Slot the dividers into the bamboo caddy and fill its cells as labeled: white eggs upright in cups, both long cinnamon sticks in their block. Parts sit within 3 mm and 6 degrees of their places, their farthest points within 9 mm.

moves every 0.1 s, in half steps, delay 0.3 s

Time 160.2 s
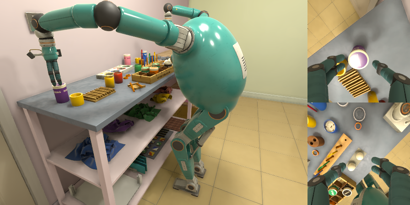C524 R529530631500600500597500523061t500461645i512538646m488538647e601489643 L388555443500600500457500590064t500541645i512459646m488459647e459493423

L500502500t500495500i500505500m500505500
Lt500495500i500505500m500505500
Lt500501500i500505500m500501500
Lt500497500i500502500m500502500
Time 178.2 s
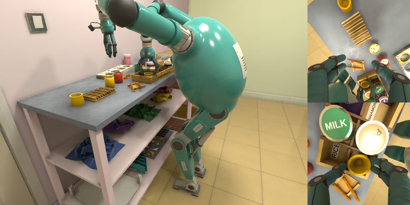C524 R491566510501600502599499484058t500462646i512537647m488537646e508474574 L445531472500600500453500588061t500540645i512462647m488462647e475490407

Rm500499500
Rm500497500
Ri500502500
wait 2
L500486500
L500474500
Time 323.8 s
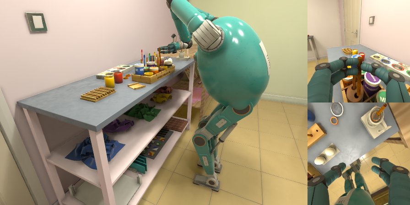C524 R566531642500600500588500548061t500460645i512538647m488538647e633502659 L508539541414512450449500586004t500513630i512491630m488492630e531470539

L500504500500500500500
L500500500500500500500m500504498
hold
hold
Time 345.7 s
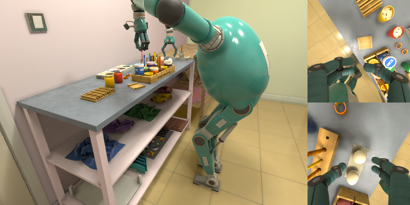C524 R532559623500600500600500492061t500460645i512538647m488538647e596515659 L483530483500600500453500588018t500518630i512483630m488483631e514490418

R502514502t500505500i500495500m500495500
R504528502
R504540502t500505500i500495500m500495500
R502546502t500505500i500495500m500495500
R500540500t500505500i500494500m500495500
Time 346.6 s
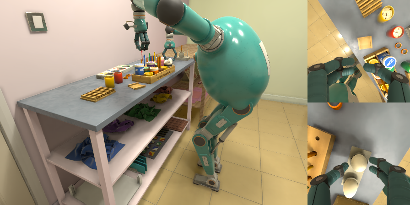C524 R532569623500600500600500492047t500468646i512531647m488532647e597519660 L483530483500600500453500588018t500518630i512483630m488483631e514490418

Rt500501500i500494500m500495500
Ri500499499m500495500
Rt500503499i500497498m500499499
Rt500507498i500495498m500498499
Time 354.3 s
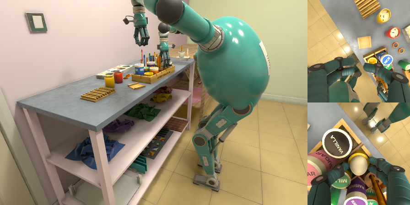C524 R516563552500600497536498407046t500468646i512531647m488531647e547507622 L483525483500600501453499588018t500518630i512483630m488483631e513489419

L500502500
L500510500
L500520500
L498526498
L498526500
L500520500
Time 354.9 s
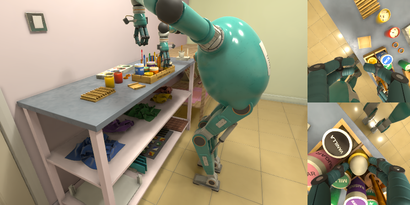C524 R516563552500600497536498407046t500468646i512531647m488531647e547507622 L483525483500600500453499588018t500518630i512483630m488483631e513489419

hold
hold
hold
Lt500502502i500498502m500498502
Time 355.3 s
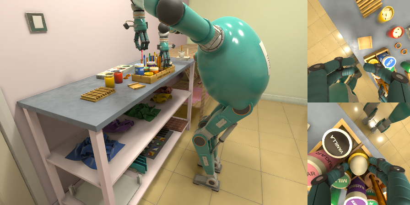C524 R516563552500600497536498407046t500468646i512531647m488531647e547507622 L483530483500600500453500588018t500518630i512483630m488483631e514490418

Lt500512511i500486512m500486511
Lt500534518i500465518m500465518
Lt500545514i500456514m500456514
Lt500540505i500461505m500461505
Lt500525499
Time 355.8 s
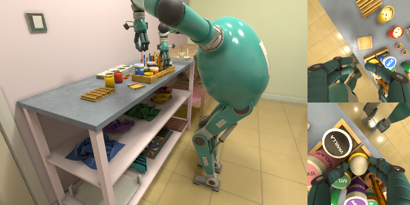C524 R516563552500600497536498407046t500468646i512531647m488531647e547507622 L483530483500600500453500588032t500525637i512476638m488476638e514490418

Lt500514498i500486498m500486498
hold
hold
R500482500 L506502517t500489500i500509500m500509500
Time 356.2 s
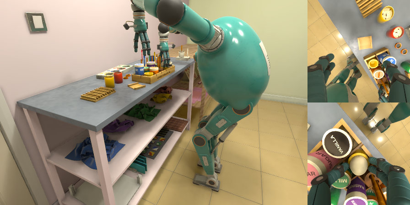C524 R516563552500600497536498407046t500468646i512531647m488531647e547507622 L483530483500600500453500588122t500571647i512432648m488432648e514490418

R500464502 L513504540i500512500m500512500
R505454511500498500500 L522508565498500500500t500490499i500511499m500511499
R511450522500494500500 L529512584t500492499i500510499m500510499
R525450544500492500500 L532512595t500493499i500511499m500511499
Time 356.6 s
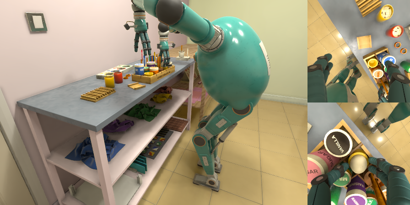C524 R516560552499600497536498407046t500468646i512531647m488531647e547507622 L483531486500600501453499588120t500569647i512432647m488432648e513489418

R536454565500490500500 L534512599t500494500i500512500m500512500e460460574
R544460578500486500500 L535512601502502500500t500494500i500513500m500512500
R548466583500486498500 L535510603t500493500i500513500m500513500
R550472585500486498500 L535512601t500492500i500506500m500510500
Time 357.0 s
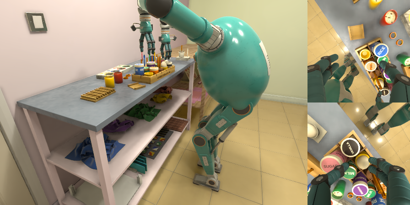C524 R520550559499600497540498408046t500468646i512531647m488531647e551501627 L490533504500600499453501588095t500558646i512446646m488446646e505483430

R549474587502484498500 L533512601500502498500t500492500i500505500m500505500e475472602
R549476587502484498500 L533512601t500491500i500504500m500503500e483474603
R549478587500484498500 L533512601t500491500
R549478587500484498500 L533512601t500501500m500503500
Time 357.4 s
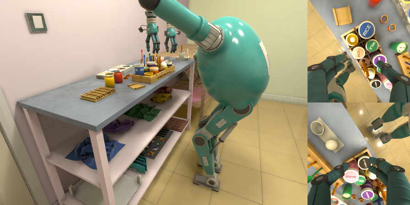C524 R531543578499600497550498413046t500468646i512531647m488531647e566498642 L498536527500600499454500589075t500550646i512458646m488459646e496476450

R549478589502484498500 L533512601502502500500t500497500i500506500m500506500
R549478589502484500500 L535512601t500499499i500501500m500501500e507494606
R551480587502484500500 L536514599t500494499i500502500m500502500e515496605
R551480587502484498500 L534516599t500497500i500498500m500498500
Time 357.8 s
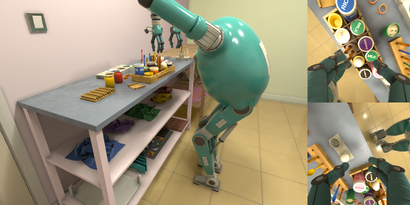C524 R540538595500600498559498419046t500468646i512531647m488531647e585498653 L504538547500600499455501589065t500543646i512461646m488461646e493471474

R551482587500484498500 L534518599500502500500m500498500
R549480589500484500500 L534520599
R551482589502484500500 L534524599
R548488583502486498500 L532530595
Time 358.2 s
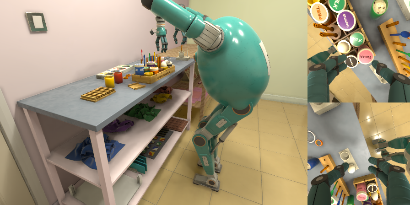C524 R553533617500600499570499428046t500468646i512531647m488531647e608497659 L513541572500600499456501590059t500540645i512463646m488463646e496471498

R543492574500490498500 L531540591
R531500556500492500500 L524548576502502500500
R520506535502494500500 L519552559e531534556
R510506515 L512548534
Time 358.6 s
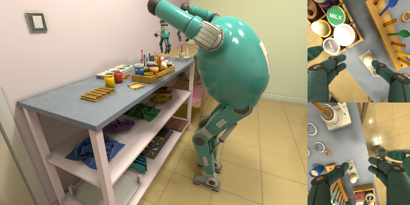C524 R563530636500600499577500436046t500468646i512531647m488531647e629494658 L520547593501600499456501590060t500540646i512462646m488462646e503477520

L504538515
L499522504
R498500500 L500506502
hold
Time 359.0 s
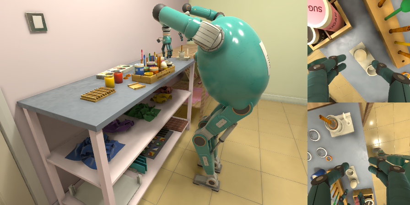C524 R567531642500600500579500439046t500468646i512531647m488531647e638492655 L524558604500600499457501590060t500540646i512462646m488462646e510485533

hold
hold
L501506504
L501512508
L501510506
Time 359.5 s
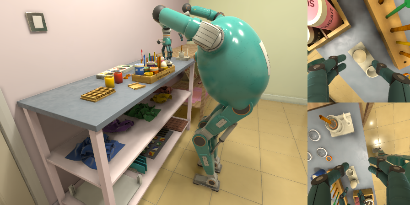C524 R567531642500600500579500439046t500468646i512531647m488531647e638492655 L524560605500600499457501590060t500540646i512462646m488462646e510487534

hold
hold
hold
L500516500502500502500t500495500i500505500m500505500
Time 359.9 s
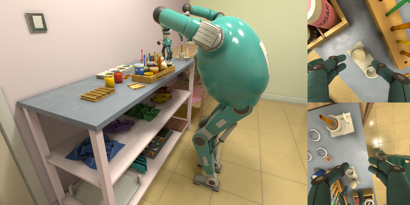C524 R567531642500600500579500439046t500468646i512531647m488531647e638492655 L524561606500600499457501590060t500540646i512462646m488462646e511488535

L500532500
L500538500t500495500m500505500
L500534500t500495500i500505500m500505500
L500524500t500495500i500505500m500505500
L500514500t500495500m500505500
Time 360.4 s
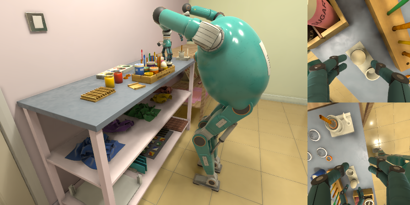C524 R567531642500600500579500439046t500468646i512531647m488531647e638492655 L524565606499600500457500590054t500537646i512465646m488465646e510489535

L500506500t500495500i500505500m500505500
L500502500t500495500i500505500m500505500
Lt500495500m500505500
Lt500498500i500505500m500505500
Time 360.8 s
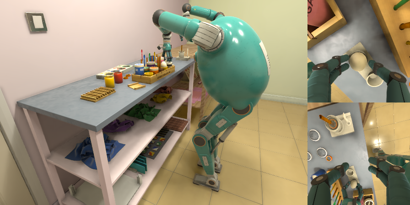C524 R567531642500600500579500439046t500468646i512531647m488531647e638492655 L524570606499600500457500590044t500531646i512470646m488470647e510492536

Li500501500m500501500
Lt500495498i500503499m500502499
Lt500491498i500505499m500504499
Lt500491497m500506498
L500498500i500506499
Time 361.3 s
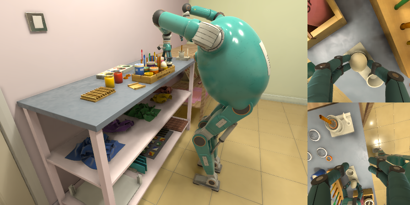C524 R567531642500600500579500439046t500468646i512531647m488531647e638492655 L524571606499600500457500590036t500528646i512474647m488475647e510492536

L500482500t500492498
L500462500i500507498
L499438494500502500500
L496422487
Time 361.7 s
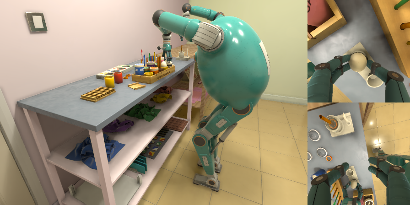C524 R567531642500600500579500439046t500468646i512531647m488531647e638492655 L524571606499600500457500590035t500526645i512473647m488475646e510492536

L489420474500504500500
L483426459
L477436441498504500500
L475444430498506500500
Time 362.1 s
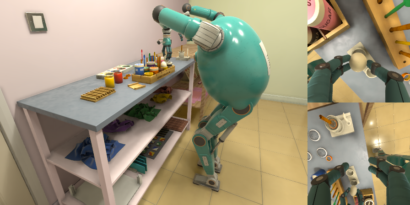C524 R567531642500600500579500439046t500468646i512531647m488531647e638492655 L524558605499600500458500591035t500526645i512474646m488475646e510486533

L470454420500506500500e468462419
L467462411500506500500e467468411
L464472405498506498500e468478407
L464480403498506498500
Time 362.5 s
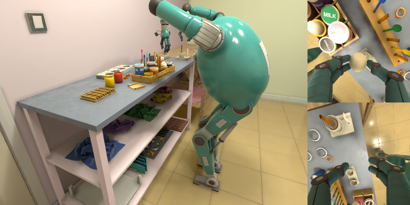C524 R567531642500600500579500439046t500468646i512531647m488531647e638492655 L520545595499600500461500592035t500526645i512474646m488475646e504477520

L464486403498506500500
L464488403498506500500
L464488403498506500500
L462488402498506500500e493502400
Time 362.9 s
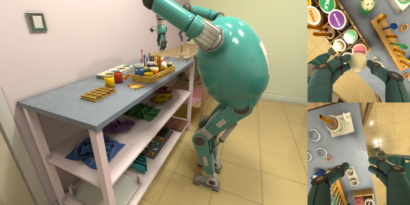C524 R567531642500600500579500438046t500468646i512531647m488531647e638493655 L512537575500600501465499594035t500526645i512474646m488475646e497471499

L462490402498506500500e501504399
L464494403500506500500
L464498403498506500500
L464502403498506500500
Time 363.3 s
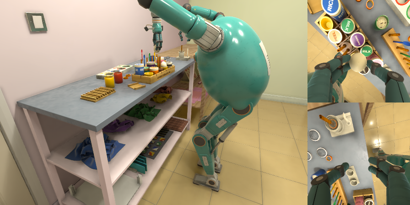C524 R567531642500600500579500438046t500468646i512531647m488531647e638493655 L504535553499600500469500595035t500526645i512474646m488475646e493471477

L466512407498504500500
L469522415500504500500e521528418
L474536434500504500500e518524438
L482548453498504500500
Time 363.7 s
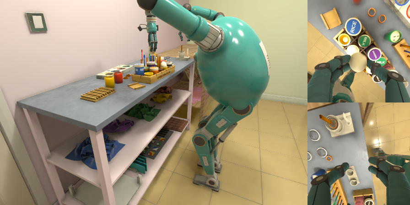C524 R567531642500600500579500439046t500468646i512531647m488531647e638493655 L495534528500600500474500597035t500526645i512474646m488475646e495476454

L489562472
L497568492
L500560498
L500542500
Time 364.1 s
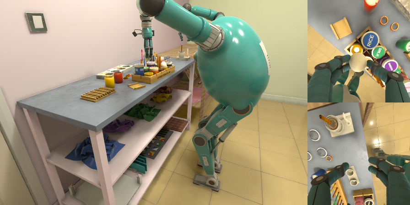C524 R567531642500600500579500438046t500468646i512531647m488531647e638492655 L490542513500600500477500597035t500526645i512474646m488475646e498482439

L500520500
hold
hold
hold
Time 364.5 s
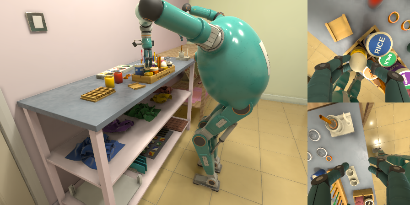C524 R567531642500600500579500439046t500468646i512531647m488531647e638492655 L489555512500600499478500597035t500526645i512474646m488475646e497486439

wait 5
L506502503502500500500
L509504505504500502500
L506504503
L502506500
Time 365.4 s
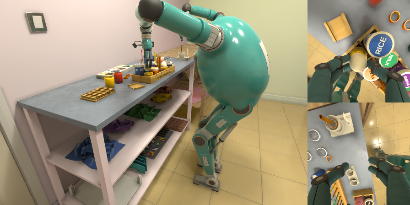C524 R567531642500600500579500439046t500468646i512531647m488531647e638492655 L489555512500600500477500597035t500526645i512474646m488475646e497486439

L500514500
L502522500
L500526500
L500526500e498502504
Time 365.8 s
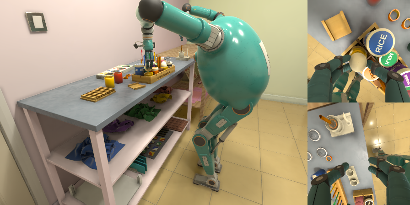C524 R567531642500600500579500439046t500468646i512531647m488531647e638492655 L490557512498600501477498597035t500526645i512474646m488475646e497487438

L500520500e499496504
L500510500e500498502
L500504500e498504500
Le498504498
